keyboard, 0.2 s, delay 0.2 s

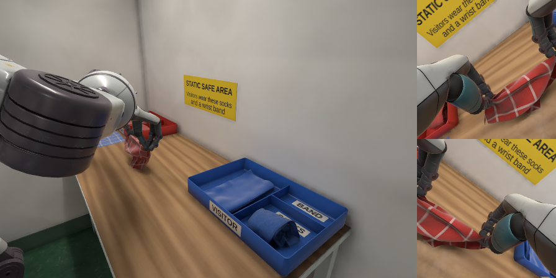R -232 343 817, -1 100 0, 76 0 65, 0, tips 22 49 153, 32 64 154, 7 62 154. L -344 340 971, 0 100 0, -86 0 -51, 0, tips 21 -48 154, 30 -65 155, 5 -58 154. Base. Camera 477, 0 36 93, 100 -1 0

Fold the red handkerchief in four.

R> d14 f13 w10 L> d14 f13 w10
